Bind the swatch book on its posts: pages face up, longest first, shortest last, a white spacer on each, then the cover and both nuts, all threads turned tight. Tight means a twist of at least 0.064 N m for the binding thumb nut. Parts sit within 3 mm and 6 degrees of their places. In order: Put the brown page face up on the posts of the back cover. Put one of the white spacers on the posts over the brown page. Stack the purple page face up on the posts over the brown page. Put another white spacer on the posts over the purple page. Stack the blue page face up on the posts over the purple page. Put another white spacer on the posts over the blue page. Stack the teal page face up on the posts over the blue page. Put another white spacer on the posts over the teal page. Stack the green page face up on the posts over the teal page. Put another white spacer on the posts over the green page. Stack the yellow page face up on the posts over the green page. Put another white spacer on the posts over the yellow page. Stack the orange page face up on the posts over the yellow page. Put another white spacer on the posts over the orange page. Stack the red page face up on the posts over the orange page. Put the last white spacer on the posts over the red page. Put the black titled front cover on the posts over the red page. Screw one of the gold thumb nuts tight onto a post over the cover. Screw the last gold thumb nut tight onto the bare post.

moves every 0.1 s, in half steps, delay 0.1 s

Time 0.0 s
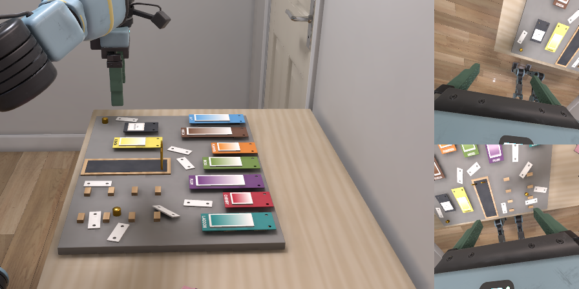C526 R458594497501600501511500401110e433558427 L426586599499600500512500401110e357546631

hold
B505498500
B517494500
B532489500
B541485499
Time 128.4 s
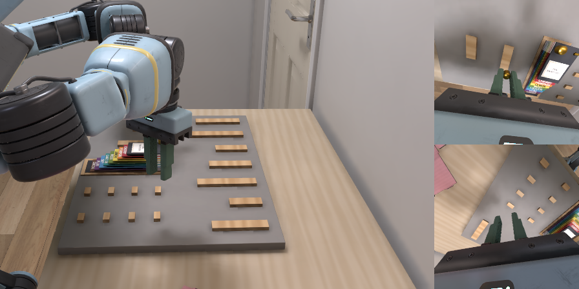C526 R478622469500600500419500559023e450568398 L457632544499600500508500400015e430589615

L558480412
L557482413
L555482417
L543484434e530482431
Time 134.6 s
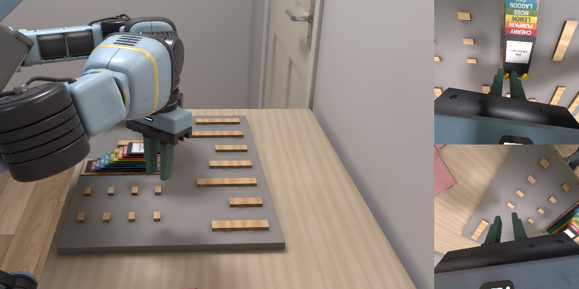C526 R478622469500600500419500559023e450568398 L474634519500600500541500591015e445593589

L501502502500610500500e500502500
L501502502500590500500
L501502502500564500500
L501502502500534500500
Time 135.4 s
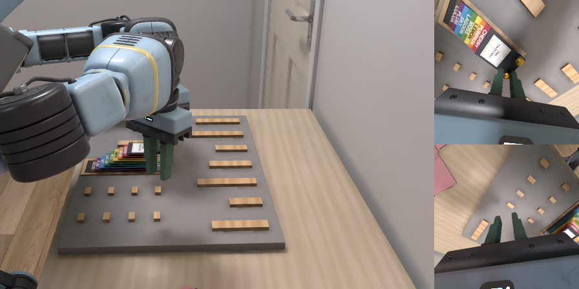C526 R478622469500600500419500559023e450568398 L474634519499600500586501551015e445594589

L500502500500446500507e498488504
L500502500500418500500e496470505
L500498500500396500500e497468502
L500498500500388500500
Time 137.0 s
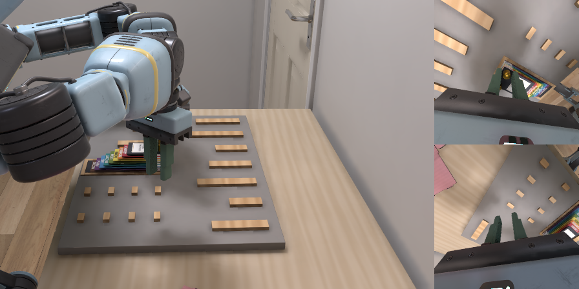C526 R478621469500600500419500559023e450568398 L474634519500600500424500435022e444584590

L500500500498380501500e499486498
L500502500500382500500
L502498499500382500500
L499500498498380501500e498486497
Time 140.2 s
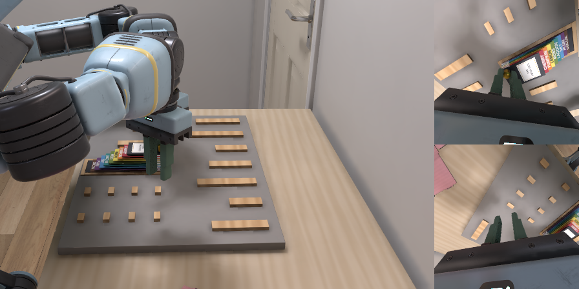C526 R478622469500600500419500559023e450568398 L474634519499600500446499584015e444587590

L500504500500618500500e502508499
L500504500500616500500
L500504500500616500500
L500504500500614500500e500506503
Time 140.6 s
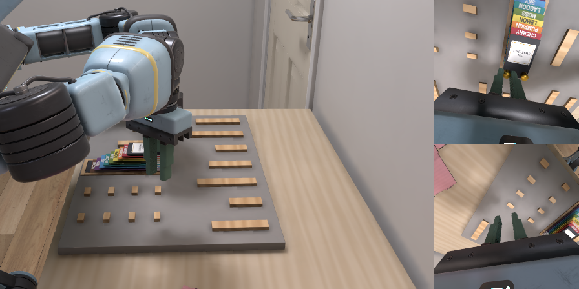C526 R478622469500600500419500559023e450568398 L474634519500600500519500598015e445589589

L500504500500614500500
L501504502500600500500
L501504502500580500500e500502500
L501504502500550500500
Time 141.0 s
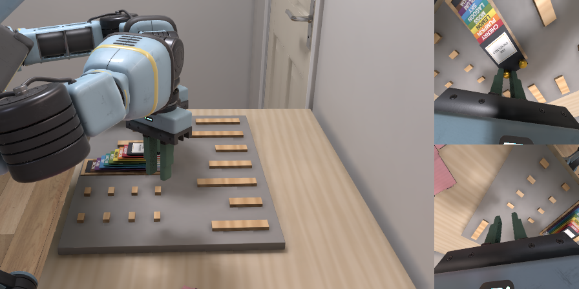C526 R478622469500600500419500559023e450568398 L474634519499600500580500560015e445590589

L501504502500522500500
hold
hold
L500500500500500500500
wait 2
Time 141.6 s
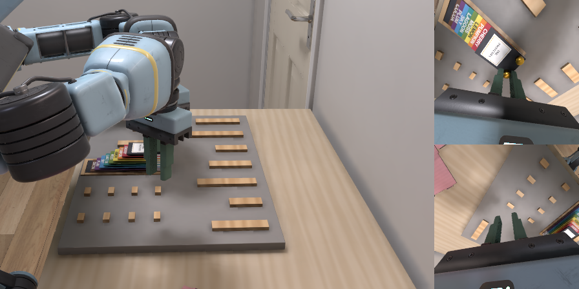C526 R478622469500600500419500559023e450568398 L474634519499600500586501551015e445590589

hold
L501502502500474500510
L501504502500446500507
L501502502500418500500
L500500500500398500500e500490497
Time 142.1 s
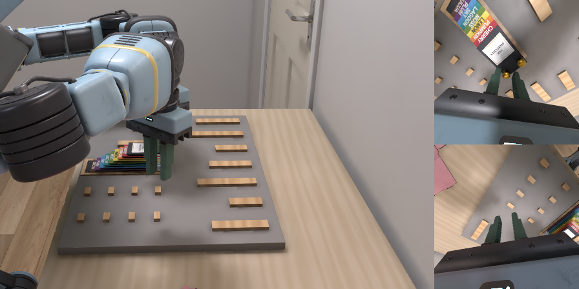C526 R478622469500600500419500559023e450568398 L474635519500600500569500572022e445590590

L500500500500390500500
L500500500500388500500
L500500500500386500500e500492497
L499500498500388500500
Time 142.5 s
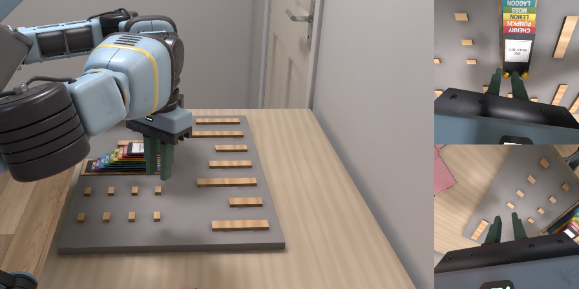C526 R478622469500600500419500559023e450568398 L474635519500600500493500600022e444588590

L499498498500384500500e498490501
L500500500498382501500
L500500500498382501500e498488501
L500500500500382500500
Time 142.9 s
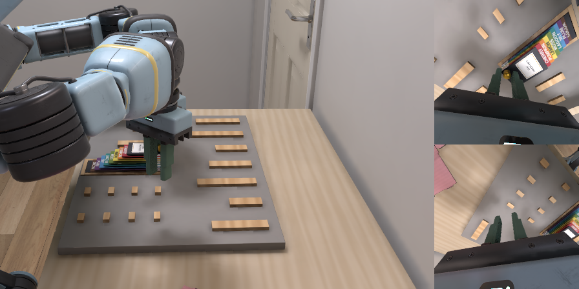C526 R478622469500600500419500559023e450568398 L474635519500600500413500550022e444587590

L500498500500382500500
L500500500500382500500e500494497
L500500500498382501500
L502500499498380501500e499486498
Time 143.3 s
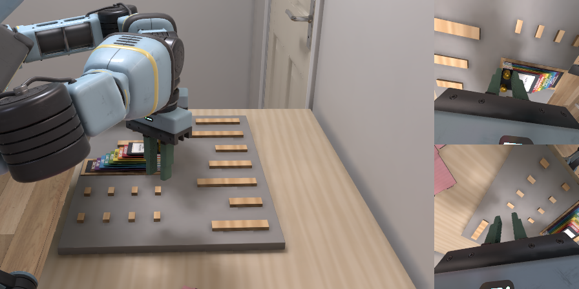C526 R478622469500600500419500559023e450568398 L474634519500600500407500464022e444585590

L500500500500380500500
L500498500500382500500
L499500498498382501500e500486500
L500500500498380501500
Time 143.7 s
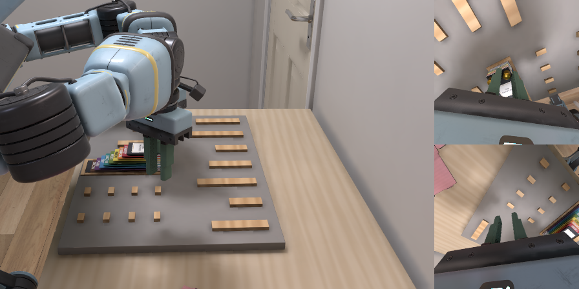C526 R478622469500600500419500559023e450568398 L474634519500600500460500409022e444582590

L500500500500380500500
L500500500500380500500e497486500
L502500499500382500500
L500500500498382501500
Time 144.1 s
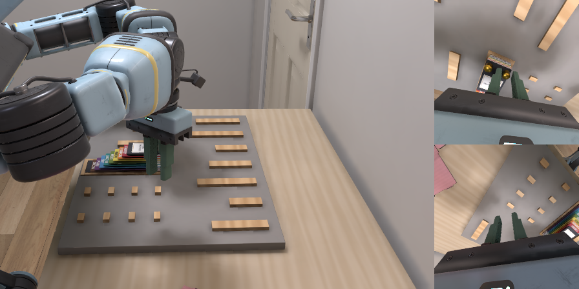C526 R478622469500600500419500559023e450568398 L475634519500600501556500417022e443579589

L500500500498382501500e497488500
L500498500500382500488
L500498500500400500500
L502498499500424500500e497488500
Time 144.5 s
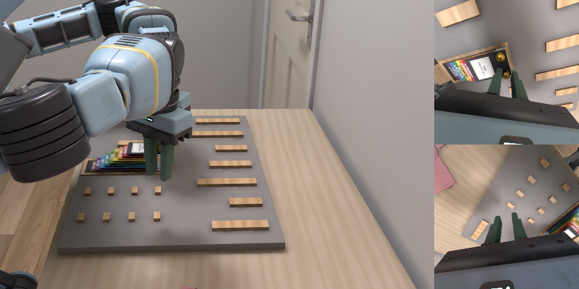C526 R478622469500600500419500559023e450568398 L474634519500600500599500486015e443577589

L502500499500472500500
L502500499500524500494
L502500499499570498500
L500500500499602498500e501510504
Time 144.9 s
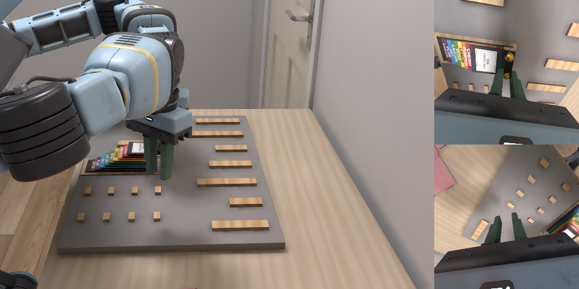C526 R478622469500600500419500559023e450568398 L474634519500600500597501477015e443577589

L500500500500616500500
L502500499500620500500
L503500500500620500500e501510502
L503500500502620499500
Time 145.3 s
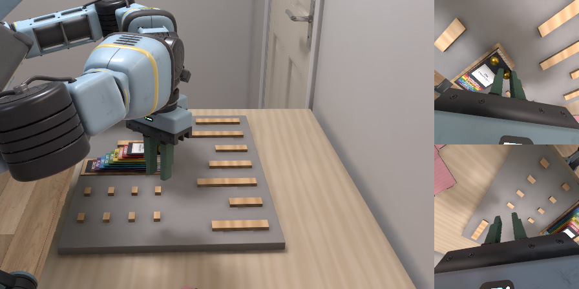C526 R478622469500600500419500559023e450568398 L474634519499600500553500415015e443580590

L500500500500618497500
L500502500500618500500
L501500502500618500500e501510502
L502502499502618499500
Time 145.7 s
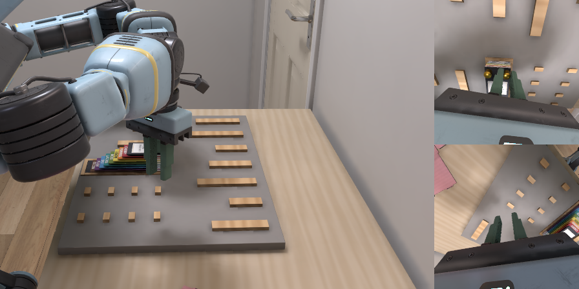C526 R478622469500600500419500559023e450568398 L474634519499600500467500405015e444583590

L503502500502618499500
L501502502500620500500e502506499
L501502502500618500500
L501502502502618499500
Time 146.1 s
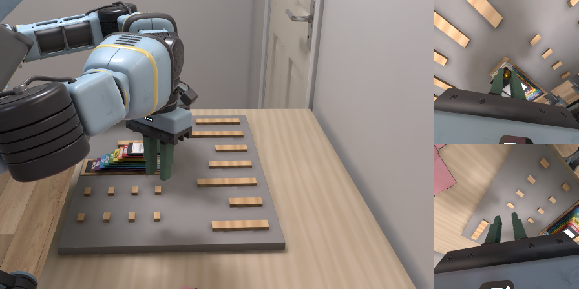C526 R478622469500600500419500559023e450568398 L474634519499600500406499466015e444585590

L503502500502618499500e502510499
L503502500500618497500
L503502500499618498500e500506503
L503502500500620500500
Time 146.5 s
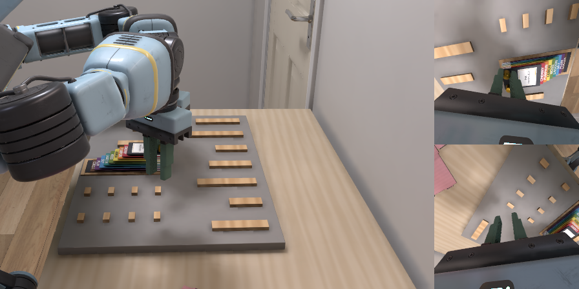C526 R478622469500600500419500559023e450568398 L474635519499600500415499552015e444587590

L503502500502618499500
L503502500500618497500e500508503
L503502500499618498500
L503502500500614500500e500502500
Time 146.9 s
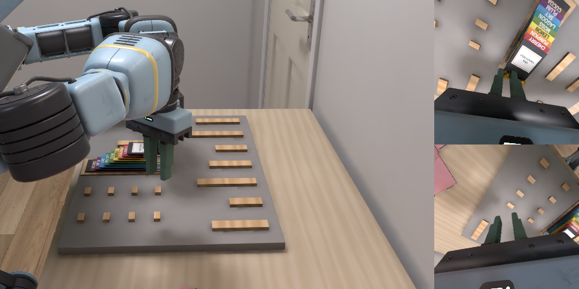C526 R478622469500600500419500559023e450568398 L474634519499600500498500600015e445589589

L503502500500614500500
L503502500499612498500
L503502500499600498500
L502502499502580499500e500500500
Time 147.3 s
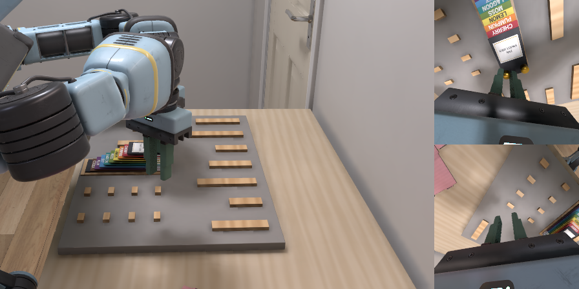C526 R478622469500600500419500559023e450568398 L474634519499600500565501576015e445591589

L502502499502550499500
L503502500500522500500
hold
hold
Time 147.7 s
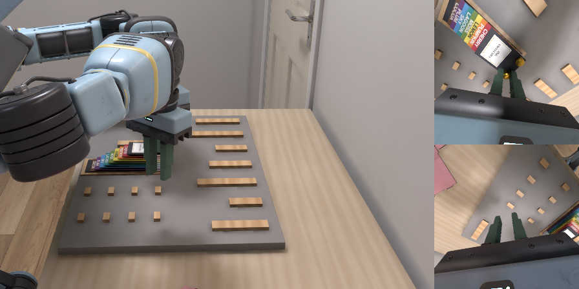C526 R478622469500600500419500559023e450568398 L474634519499600500586501551015e445590589

L503502500502474499510
L503502500502446499507
L500502500500418500500e498494504
L497500500499398498500
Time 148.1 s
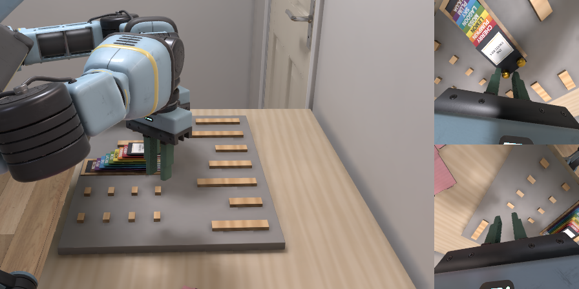C526 R478622469500600500419500559023e450568398 L475635519499600500562500579022e445590589

L500498500500388500500
L500498500500386500500e498490501
L500500500500386500500
L500500500500388500500
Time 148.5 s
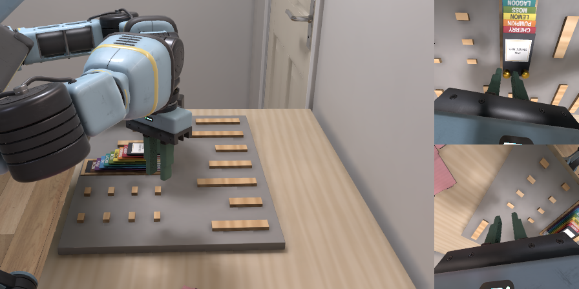C526 R478622469500600500419500559023e450568398 L475635519500600500482500598022e445588589

L500502500498388501500e500496500
L500500500500386500500
L500498500500384500500e498490501
L499498498500384500500
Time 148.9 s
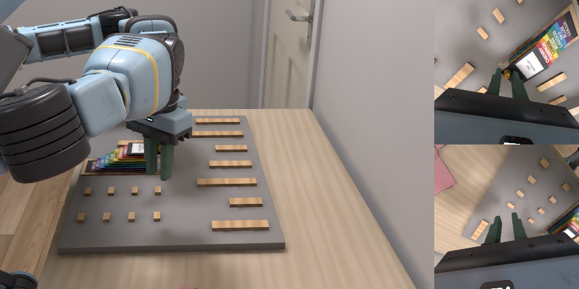C526 R478622469500600500419500559023e450568398 L475635519500600500414500551022e444587590

L500500500500382500500e498492501
L500500500498380501500
L500500500498382501500e497486502
L500500500500382500500
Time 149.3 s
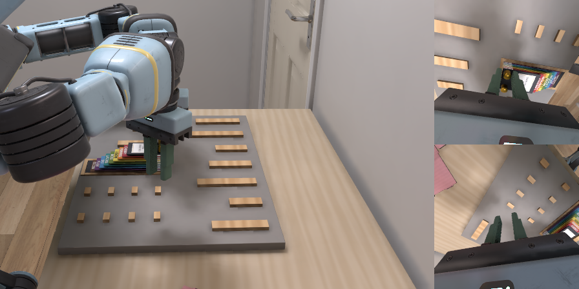C526 R478622469500600500419500559023e450568398 L474635519500600500406500465022e444585590

L500500500500380500500
L500502500498382501500e498490501
L500500500498382501500
L500498500500382500500
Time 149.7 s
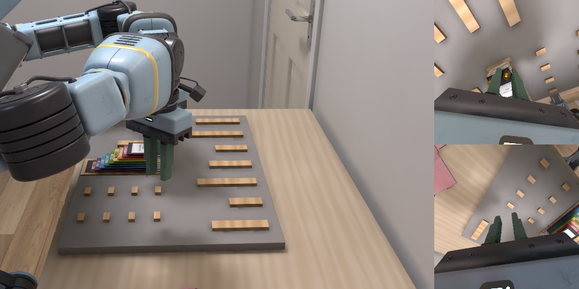C526 R478622469500600500419500559023e450568398 L475635519500600500458500409022e444583590

L500500500500382500500e496486498
L500500500500380500500
L500498500498380501500
L500500500498382501500e497488500
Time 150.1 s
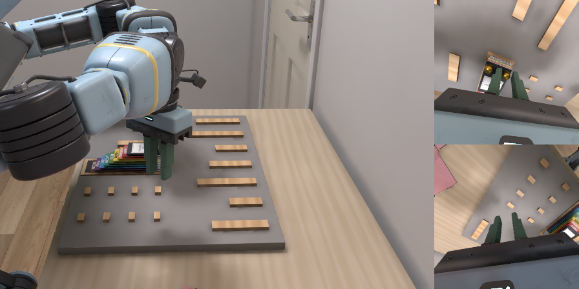C526 R478622469500600500419500559023e450568398 L474634519500600500545500411022e443580590

L500500500500382500500
L499500498500382500488e498484497
L500498500500396500500
L502500499500420500500
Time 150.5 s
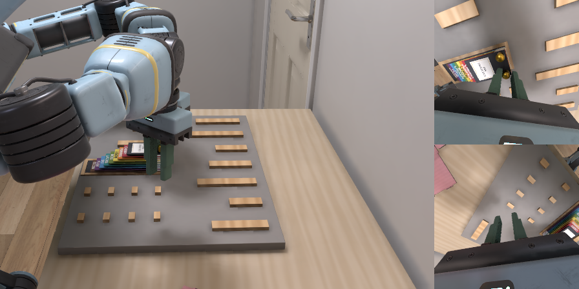C526 R478621469500600500419500559023e450568398 L474635519500600500597500477015e443577589

L502500499500466500500
L502500499499520498494
L502500499499566498500e500504503
L502500499500600500500
